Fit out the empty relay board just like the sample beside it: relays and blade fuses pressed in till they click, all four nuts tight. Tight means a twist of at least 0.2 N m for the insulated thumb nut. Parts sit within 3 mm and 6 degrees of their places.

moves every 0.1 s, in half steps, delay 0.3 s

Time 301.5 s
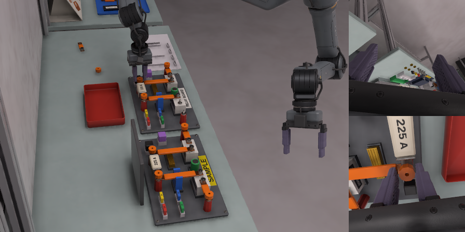C538 R473752635500600499404500472031e451641693 L607717488507586449582466454094e649698588

hold
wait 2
R500500500500508500500
R500500500502544500500
R500500500502580500500
R500500500500596500500e503506506
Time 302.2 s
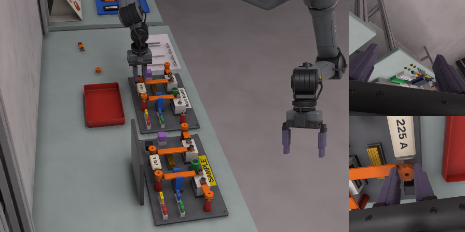C538 R473752635500600499404500472026e451641693 L607717488507586449582466454094e649698588

R500500500500600500500
R500500500500600500500
R502500500500600500500
R502500500500600500500
R502500500500600500500e503506506
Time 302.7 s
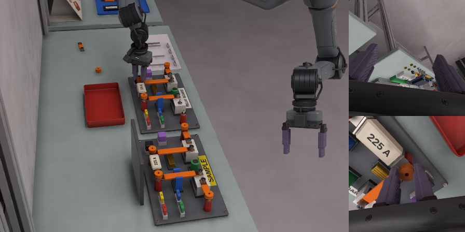C538 R473752635500600500409500541026e452643694 L607717488507586449582466454094e649698589

R502500500500600500500
R502500500500600500500
R502500500500600500500
R502500498500600500500
R502500498500600500500e503508506
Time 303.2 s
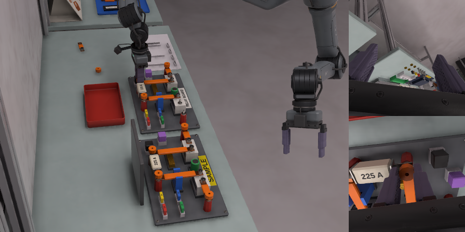C538 R473752635500600500490500599026e454647697 L607717488507586449582466454094e649698589

R502500498498600500500
R502498498498600500500
R502498498498600500500
R502498498498602500500e502504504
R502498498498600500500
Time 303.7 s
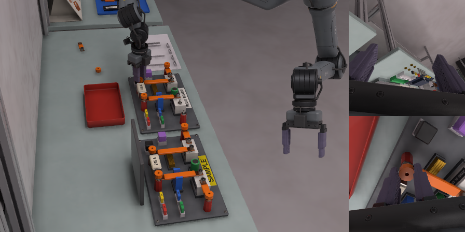C538 R473752635500600500569500573026e455649698 L607717488507586449582466454094e649698589

R502498498498600500500
R500498498498600500500
R500498498500600500500
R500498498500602500500
R500498498500600500500e502504504
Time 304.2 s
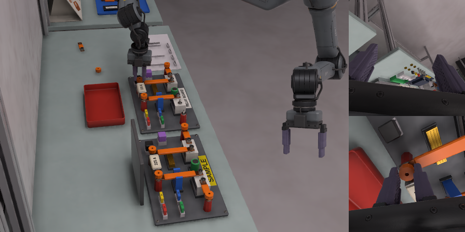C538 R473752635500600500597500476026e457652700 L607717488507586449582466454094e649698588

R502498500500594500500
R502498500498560500500
hold
R500500498500504498500
hold
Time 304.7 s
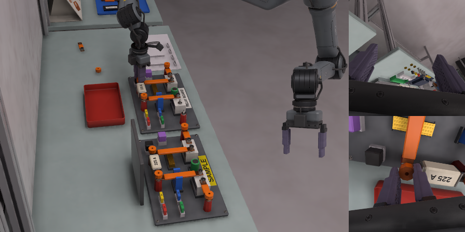C538 R473752635500600501548501412024e458654700 L607717488507586449582466454094e649698589

hold
R500500498500532500500
R500500498500558500500
R502500498500542500500
R502500500498518500500
